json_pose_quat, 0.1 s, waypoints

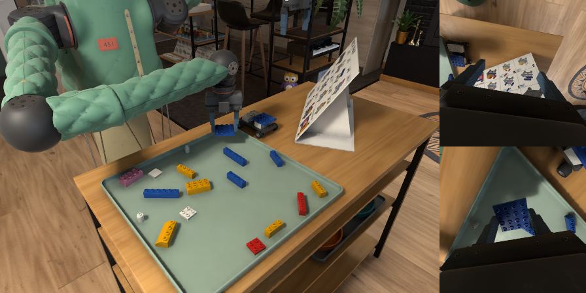R 575 160 78, 0 0 -100, 57 82 0, 63. L 438 600 300, 0 0 -100, 0 100 0, 110. Base. Camera 1260 -322 558, -69 46 -55, 57 82 -3
{"right": {"position": [0.575, 0.160, 0.078], "rotation": [0.000, -0.300, -0.954, 0.001], "gripper": 0.063}, "left": {"position": [0.438, 0.600, 0.300], "rotation": [0.001, 0.000, -1.000, 0.001], "gripper": 0.110}, "base": [0.000, 0.000, 0.000]}

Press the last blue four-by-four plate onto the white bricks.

{"right": {"position": [0.549, 0.229, 0.084], "rotation": [0.000, -0.161, -0.987, 0.001], "gripper": 0.053}}
